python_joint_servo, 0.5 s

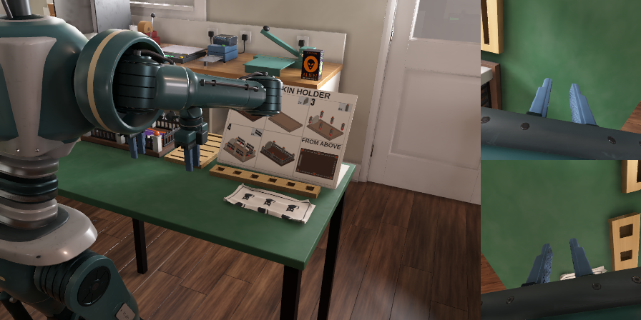R joints 76 30 -98 96 75 -76 -20, 445 -101 81, 2 0 -100, 100 0 2, 28. L joints 74 30 -97 97 72 -77 -20, 447 102 78, 5 0 -100, -100 0 -5, 28. Torso joints 459. Base. Camera -538 -711 634, 82 38 -42, 43 -90 2
right.servo_j([1.325, 0.518, -1.714, 1.683, 1.301, -1.333, -0.350])
right.gripper.move(0.028)
left.servo_j([1.299, 0.528, -1.692, 1.697, 1.253, -1.335, -0.345])
left.gripper.move(0.028)
torso.move(0.459)
base.move(0.000, 0.000, 0.000)

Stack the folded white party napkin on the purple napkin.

right.servo_j([1.325, 0.516, -1.714, 1.681, 1.302, -1.333, -0.352])
left.servo_j([1.299, 0.528, -1.692, 1.695, 1.254, -1.335, -0.347])
base.move(-0.003, -0.088, 0.000)
